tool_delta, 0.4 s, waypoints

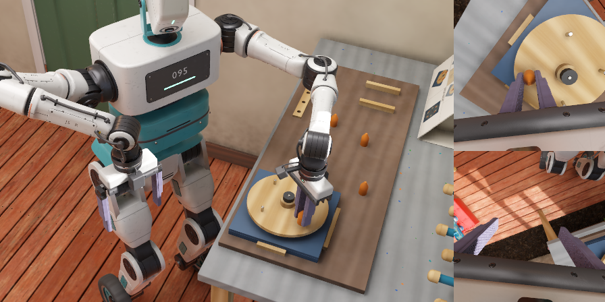R -187 1132 982, 0 100 0, 79 0 61, 128. L 245 1216 1053, -1 100 0, -48 0 88, 23. Base. Camera 1312, 3 68 73, 100 -4 0

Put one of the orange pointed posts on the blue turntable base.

R500500500 L500500504500501499513 B500500500
